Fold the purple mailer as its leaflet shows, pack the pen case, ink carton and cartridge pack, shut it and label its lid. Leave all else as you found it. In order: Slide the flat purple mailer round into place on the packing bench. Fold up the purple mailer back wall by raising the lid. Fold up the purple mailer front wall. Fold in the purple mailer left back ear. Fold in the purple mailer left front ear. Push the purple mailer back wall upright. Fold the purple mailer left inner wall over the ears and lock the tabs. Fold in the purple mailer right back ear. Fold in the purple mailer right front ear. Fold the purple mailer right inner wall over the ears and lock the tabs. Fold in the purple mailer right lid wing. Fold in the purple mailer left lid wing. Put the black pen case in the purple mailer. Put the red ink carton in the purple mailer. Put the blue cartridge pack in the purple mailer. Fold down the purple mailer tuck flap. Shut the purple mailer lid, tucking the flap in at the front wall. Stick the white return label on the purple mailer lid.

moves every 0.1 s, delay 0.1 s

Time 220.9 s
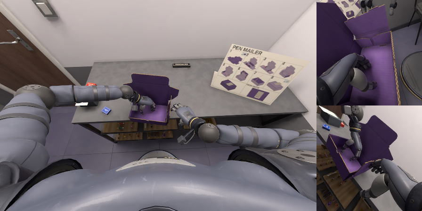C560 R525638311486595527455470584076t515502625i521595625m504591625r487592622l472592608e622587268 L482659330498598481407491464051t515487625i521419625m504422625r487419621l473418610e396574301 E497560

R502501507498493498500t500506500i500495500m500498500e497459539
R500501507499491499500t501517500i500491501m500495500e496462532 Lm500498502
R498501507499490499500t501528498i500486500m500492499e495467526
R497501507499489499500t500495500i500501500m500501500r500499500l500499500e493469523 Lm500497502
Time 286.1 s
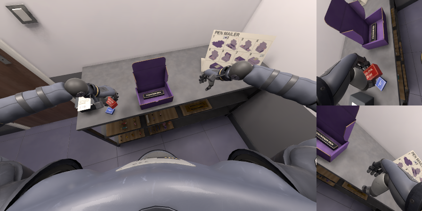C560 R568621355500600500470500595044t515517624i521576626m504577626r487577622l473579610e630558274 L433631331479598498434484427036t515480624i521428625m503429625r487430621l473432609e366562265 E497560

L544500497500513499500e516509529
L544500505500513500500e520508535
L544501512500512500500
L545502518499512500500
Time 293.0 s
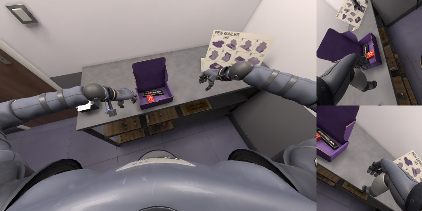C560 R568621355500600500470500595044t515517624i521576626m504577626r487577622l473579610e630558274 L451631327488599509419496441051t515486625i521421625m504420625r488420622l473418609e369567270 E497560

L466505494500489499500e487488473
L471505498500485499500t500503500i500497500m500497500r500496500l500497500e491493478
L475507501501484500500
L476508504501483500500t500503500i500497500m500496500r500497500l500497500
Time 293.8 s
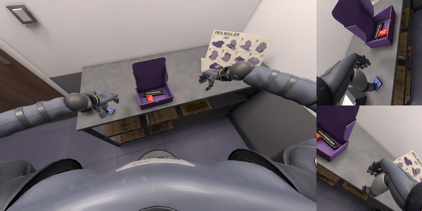C560 R568621355500600500470500595044t515517624i521576626m504577626r487577622l473579610e630558274 L429637329487599506451498413062t515492625i521415625m504414625r488414622l472411609e364564257 E497560

L478509510501484499500l501500500
L479509510501485500500i500498500
L487505506501490500500
L496502502
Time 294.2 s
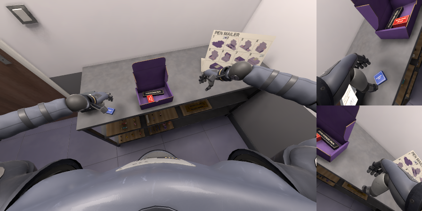C560 R568621355500600500470500595044t515517624i521576626m504577626r487577622l473579610e630558274 L420641333487599504473500404068t515495625i521412625m504412625r488412622l473411609e364565256 E497560

Ll499500500
hold
L500503499
L498517499
L496532500499499500500
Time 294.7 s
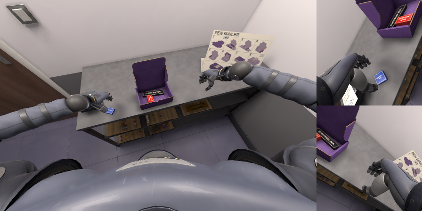C560 R568621355500600500470500595044t515517624i521576626m504577626r487577622l473579610e630558274 L419642333487599504474500404068t515495625i521412625m504412625r488412622l472411609e364566256 E497560

R500500500 L497537500l501500500
L499534500e506514507
L500524500e504509506
L500514500
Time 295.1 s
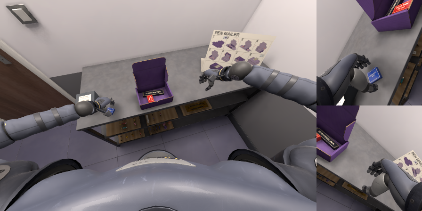C560 R568621355500600500470500595044t515517624i521576626m504577626r487577622l473579610e630558274 L418656333487599503474499403068t515495625i521412625m504412625r488412622l473411609e366572258 E497560

L501506499l499500500
L500502499
hold
Lt500497500i500505500m500504500r500504500l500504500
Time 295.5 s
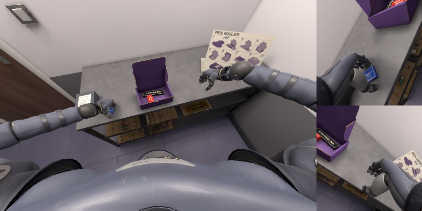C560 R568621355500600500470500595044t515517624i521576626m504577626r487577622l473579610e630558274 L418660333487599503475500403068t515495625i521412625m504412625r488412622l472411609e367573259 E497560

Lt500496500i500506500m500505500l500506500
Li500506500m500505500r500505500l500505500
Lt500496500i500505500m500505500r500505500l500505500
Li500505500m500505500r500505500l500505500
Lt500496500i500505500m500505500r500505500l500505500
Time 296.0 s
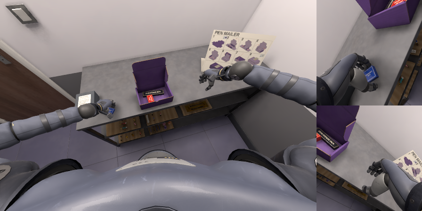C560 R568621355500600500470500595044t515517624i521576626m504577626r487577622l473579610e630558274 L418660333487599503475499403058t515491625i521419625m504418625r488417622l473418609e367573259 E497560

Lt500496500i500505500m500505500r500505500l500505500
Lt500496500i500505500m500505500r500505500l500505500
Lt500496500i500505500m500505500r500505500l500505500
Lt500495500i500504500m500505500r500506500l500505500
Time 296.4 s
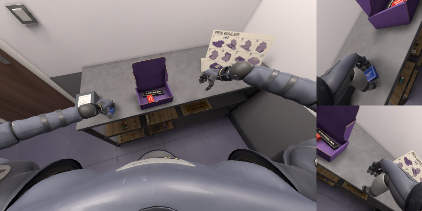C560 R568621355500600500470500595044t515517624i521576626m504577626r487577622l473579610e630558274 L418660333487599503475499403047t515486625i521425625m504424625r488424622l473425609e367573259 E497560

Lt500495500i500504500m500505500r500506500l500505500
Lt500499500i500504500m500505500r500506500l500505500
Lt500497500i499500500m501500500r500501500l500502500
Lt500492499i500501500m500500499r500502499
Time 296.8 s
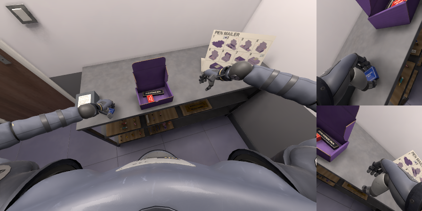C560 R568621355500600500470500595044t515517624i521576626m504577626r487577622l473579610e630558274 L418660333487599503475500403040t515484625i521430625m504430626r488430622l473431609e367573259 E497560

Lt500487498i500503499m500501499
Lt500486498i500505499m500503499
Li500506499
Lt499487498i500507499m500505499l500502500
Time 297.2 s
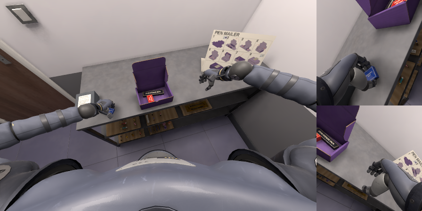C560 R568621355500600500470500595044t515517624i521576626m504577626r487577622l473579610e630558274 L418660333487599503475499403038t516482625i521429625m504429625r488430622l473432609e367573259 E497560

hold
Ll500501500
hold
L500496500
L500479500500501500500
L500460500501502500500
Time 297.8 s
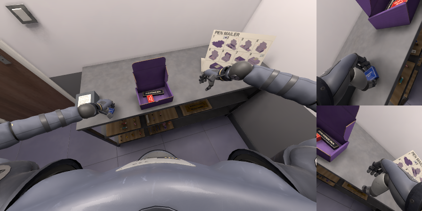C560 R568621355500600500470500595044t515517624i521576626m504577626r487577622l473579610e630558274 L418658333487599503474499403037t516481625i521429625m504429625r487430622l473433609e367573259 E497560

L506454497500503500500
L512457495500504500500
L521466492500508500500
L528476488500511500500
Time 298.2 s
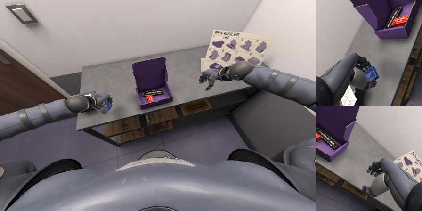C560 R568621355500600500470500595044t515517624i521576626m504577626r487577622l473579610e630558274 L422640332487599505469500405037t516481625i521429625m504429625r487430622l473433609e364565256 E497560

L537483486500513500500
L543487487499514500500
L546491492499515500500e510509525
L547494499500515500500e513511531
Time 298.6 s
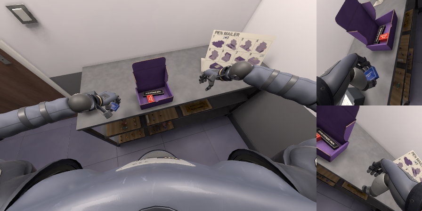C560 R568621355500600500470500595044t515517624i521576626m504577626r487577622l473579610e630558274 L438633326488599507451500413037t516481625i521429625m504429625r487430622l473433609e365566259 E497560

L545498506500514500500e517514534
L543500511500514500500e520514535
L543501515500514500500e523513536
L543502519500514499500e527511537
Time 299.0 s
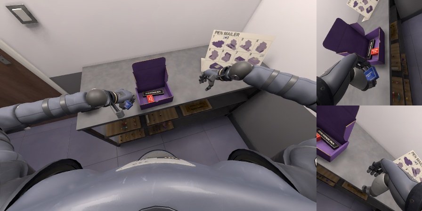C560 R568621355500600500470500595044t515517624i521576626m504577626r487577622l473579610e630558274 L458632329489599509433500426037t516481625i521429625m504429625r487430622l473433609e372571273 E497560

L544502521500514499500e529508537
L545502522500514500500t498487497e532506537
Re500496501 L545503521500514500500e534504535
L544503521500514499500
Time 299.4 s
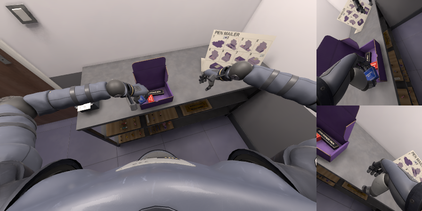C560 R568621355500600500470500595044t515517624i521576626m504577626r487577622l473579610e630558274 L478633338491599511419499442037t515482624i521430625m504429625r487430622l473433609e385575289 E497560

L544502522501514499500
L544502521501514500500
L545502521500514500500
L542502520500513499500
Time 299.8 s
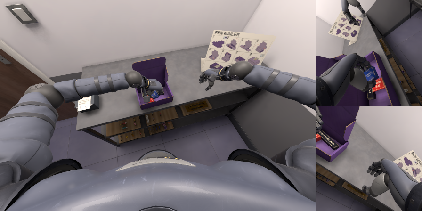C560 R568621355500600500470500595044t515517624i521576626m504577626r487577622l473579610e630557274 L497634347494599512408499461037t515482624i521430625m504429625r487429622l473433609e402575303 E497560

L526501513501508499500
L508500504501503500500
hold
hold
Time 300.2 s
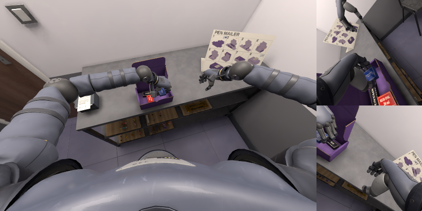C560 R568621355500600500470500595044t515517624i521576626m504577626r487577622l473579610e630557274 L506635352495599513404499470037t515482624i521430625m504429625r487429622l473433609e413575309 E497560

hold
hold
L497518507
L493535512t500487498e506512497
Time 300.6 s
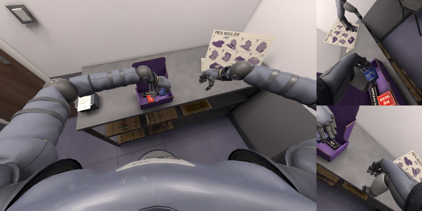C560 R568621355500600500470500595044t515517624i521576626m504577626r487577622l473579610e630557274 L506635352496599514404500470037t515482624i521430625m504429625r487429622l473433609e413575309 E497560

L494540509
L497535505
L499531501
L500526499
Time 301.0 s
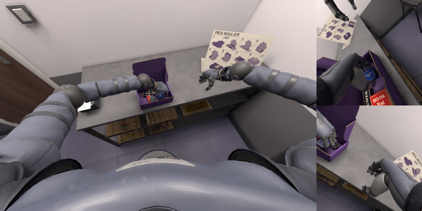C560 R568621355500600500470500595044t515517624i521576626m504577626r487577622l473579610e630557274 L504652356496599513405500470037t515482624i521430625m504429625r487429622l473433609e416582307 E497560

L500519499
L500512500
L500506500
hold
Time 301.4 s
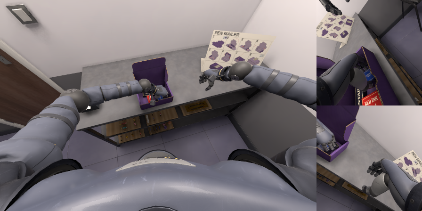C560 R568621355500600500470500595044t515517624i521576626m504577626r487577622l473579610e630557274 L504659356495599513405500470037t515482624i521430625m504429625r487429622l473433609e418586305 E497560

L500500500
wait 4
Lt500491499i500505499m500503500r500501500
Lt500497500i500501500m500501500
Lt500501500i500499500m500499500r500499500l500499500
Lt500502500i500497500m500497500r500498500l500497500
Lt500503500i500496500m500496500r500496500l500496500
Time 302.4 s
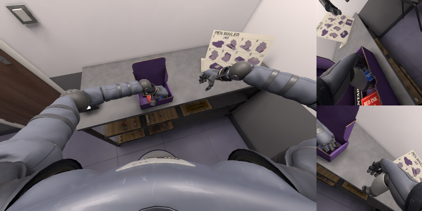C560 R568621355500600500470500595044t515517624i521576626m504577626r487577622l473579610e630557274 L504660356496599513405500470040t515484624i521429626m504429626r487429622l473433609e418587305 E497560

hold
Lt500501500l500498500
Lt500499500i500498500
L500495500
L500477500
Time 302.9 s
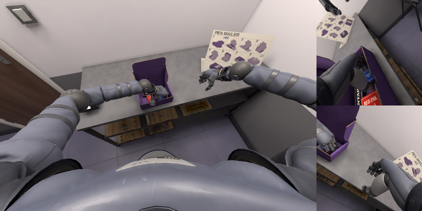C560 R568621355500600500470500595044t515517624i521576626m504577626r487577622l473579610e630557274 L504660356496599513405500470045t515486624i521426625m503425626r487425622l473429609e418587305 E497560

L500460500t500499500i500498500m500498500r500497500l500493500e489479507
L501454496t500499500l500492500
L502455491t500499500i500499500r500498500
L505458483t500499500
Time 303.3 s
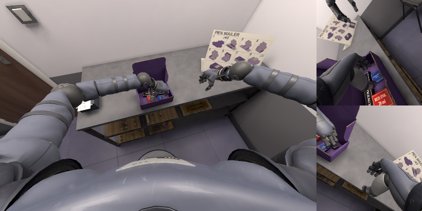C560 R568621355500600500470500595044t515517624i521576626m504577626r487577622l473579610e630557274 L505643355496599514405500470046t515484624i521423626m503423626r487423622l473422609e413577308 E497560

L506464479
L504480485
L502494495
hold
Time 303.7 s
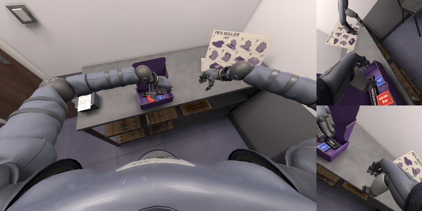C560 R568621355500600500470500595044t515517624i521576626m504577626r487577622l473579610e630557274 L506631348496599514405500470045t515483624i521423626m503423626r487423622l473421609e411574309 E497560

L500500501
R497499500m500499500 L495500498
R487494501 L477499490498496499500
R477489502t500501500r500499500l500499500 L459499482496492498500t500501500i500499500m501499500r500499500l500499500e461497480
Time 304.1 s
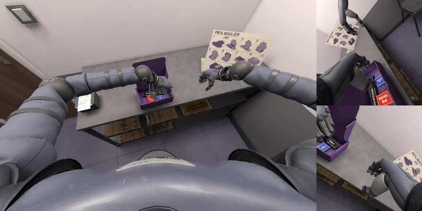C560 R568621355500600500470500595044t515517624i521576626m504576626r487577622l473579610e630557274 L506631348495599513405500470045t515483624i521423626m503423626r487423622l473421609e410574308 E497560

R472487502501499500500 L449499479495490498500e455495474
R471488503i500499500 L449499479495490498500t500502500i500498500m500498500r500498500l500498500e456495470
R473488503501499501500 L451498479495490498500t500501500i500499500e457494466
R474488503t500501500 L452499480495490498500t500501500i500499500e460492464
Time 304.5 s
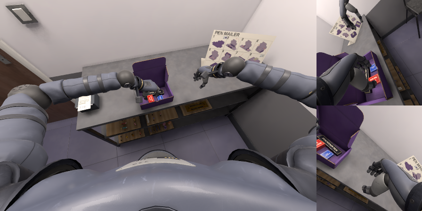C560 R557616356500600501469499595043t515518624i521576626m504576626r487576622l473578610e627558281 L487630339497600507409500458047t515484624i521422625m504422626r487422622l473420609e393572297 E497560

R474489502501499501500 L454500484495490498500t500501500i500499500
R473488502m500499500 L458501490495490498500t500502500i500498500m500499500r500498500l500498500
R473488503501499500500 L469502497495488496500
R473488503t500502500i500498500r500499499l500499500 L481502502495485494500t500502500i500498500m500498500r500498500l500498500
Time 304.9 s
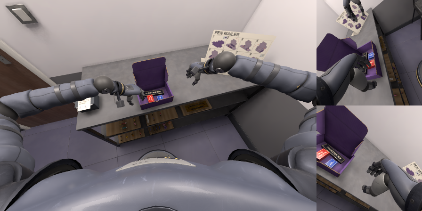C560 R545611357499600502467497595042t515519624i521575626m504575626r487576622l473578610e622559289 L467630332500600499417500444050t515486624i521421625m504421626r487420622l473418609e377569282 E497560

R474489503501500500500t500501500i500499500 L488503505495484494500
R474489503502499501500t500501500i500499500m500499500r500499500 L490503505496484494500t500502500i500498500m500497500r500498500l500498500
R473488503 L490502506496483493500t500502500
R473487503l500499500 L489502506496483493500t500503500i500498500m500498500r500498500l500498500
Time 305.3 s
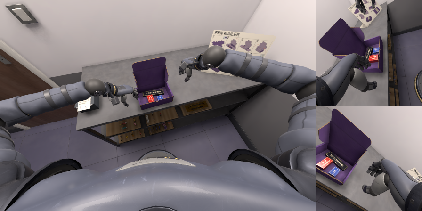C560 R534606359498600504466495594040t515520624i521574626m504574626r487575621l473577610e615559297 L460631334510599494432502426054t515488625i521419625m504419626r487418622l472416609e373569275 E497560

R473488503501499500500e482494518 L490503508496484493500t500502500
R473489503r500499500 L491503509495484493500t500502500i500498500m500498500r500498500l500498500
R474488503 L492503510495483492500i500498500
R474488502501499501500t500501500i500499500m500499500 L493503511496483493500t500502500i500497500m500498500r500497500
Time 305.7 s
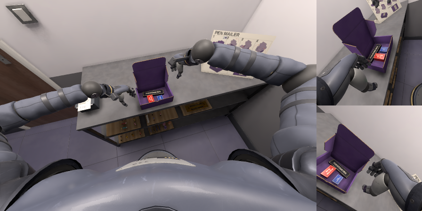C560 R522601360498600505465494594039t515520624i521574626m504574626r487574622l473576610e607558305 L457632337523597491453503412059t515490625i521417625m504416626r487416622l472413609e371571272 E497560

R473488502502499501500 L494502510496484493500i500498500l500499500
R473488503t500501500i500499500l500499500 L496502510496484493500t500503500i500498500m500498500r500498500
R474488503501500500500 L497502510496484493500
R473489503501499501500r500499500 L498503510496484493500t500502500i500498500m500497500r500498500l501500500
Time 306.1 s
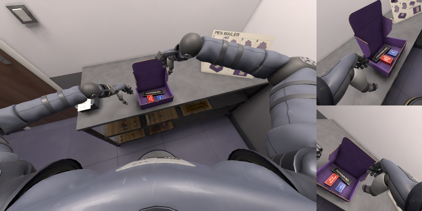C560 R510596362497600507465492593038t515520624i521573626m504573626r487574622l473576610e598557312 L454633342536593492477501403063t515492625i521414626m504414626r487413622l472412609e371573270 E497560

R473488503 L501504511497483492500e503508501
R473488502501499500500t500501500m500499500l500499500e476491512 L504504512499483492500t500502500i500498500m500498500r500498500l500499500
R474488502502499500500 L508504512500483492500
R474488503t500501500i500499500 L512505512501483492500t500503500i500498500m500498500r500498500l499497499
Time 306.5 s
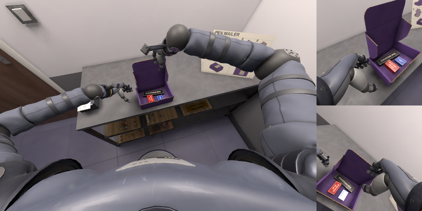C560 R497590363497600509463491593037t515521625i521572626m504572626r487573622l473575610e585553318 L455634347549587500505497400068t515495625i521412626m504411626r487411622l473411609e374579270 E497560

R475490504501499501500 L515506512501483492500l500497499
R477491507501499501500t500502500m500499500r500498500l500498500 L515508511501484493500i500498500r500498500
R481495512503498501500t500506499i500497499m500498499 L511516508500489495500
R485500517504497502500t499503500i500497500m500497500r500497500l500497500 L507523505500494497500
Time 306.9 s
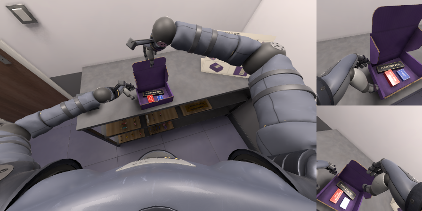C560 R487586365496599510462489592035t516522625i521572626m504572626r487572622l473574610e578552321 L461637352556582512526497404072t515497625i521410626m504410626r487409622l472407608e379588271 E497560

R488505521505497502500t500503500m500498500 L504523502501497498500
R492506522505497502500t500499500i500501500m500501500 L502517501
R496504514i499500500m500499500 L500510499i499500500
R500502506501499501500i500499500m500499500
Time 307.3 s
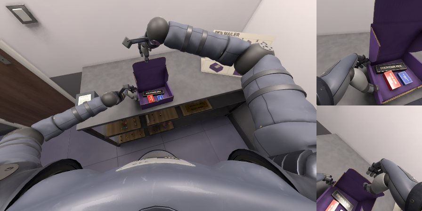C560 R482587374493598516459483589029t515526624i521569625m504570625r487570622l473571610e573554322 L463644355559579517532497405073t516498625i522410626m504410626r487409622l473407608e383594270 E497560

Ri500499500m500499500
Li497499500
R500501501 Lt497499500
Li496499500
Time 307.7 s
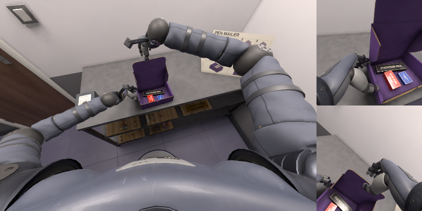C560 R481587375492598517458481589029t515524624i521569625m504569625r487569622l473571610e573555323 L463644355559579517531497405073t517497625i523410626m504410626r487409622l473407608e383594270 E497560

hold
R499501502 Lt496499500
Li496499499
R500501502
hold
Rm500499500r500499500
R500507503t500503500i500499500l500499500e500500500
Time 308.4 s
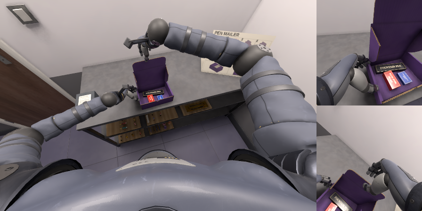C560 R481587376492598517458481589030t515524624i521569625m504569625r487569622l473571610e573555323 L463644355559579517531497405073t516497624i521409625m504410626r487409622l473407608e383594270 E497560

R499517506499500500500t501510498i500495499m500497499r500496500l500496500e498505500
R499520507t500502500i500499500m500499500e497508500
R499516505t500509498i500495499m500496499r500495500l500495500 Lt496499499i496500500
R499511504t499499501i500498500m500497500
